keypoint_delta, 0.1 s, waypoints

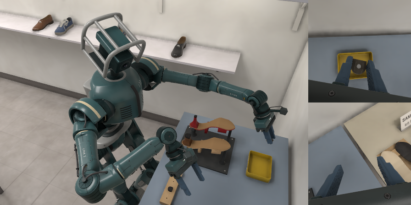R 135 787 495, 48 74 -47, -70 0 -71, 70. L 521 837 759, 40 86 -32, -62 0 -78, 29. Base. Camera 1046, -1 63 77, 100 1 0

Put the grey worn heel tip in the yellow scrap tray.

R500500500501499500501500500 L500510495517500522483500478 B500500500
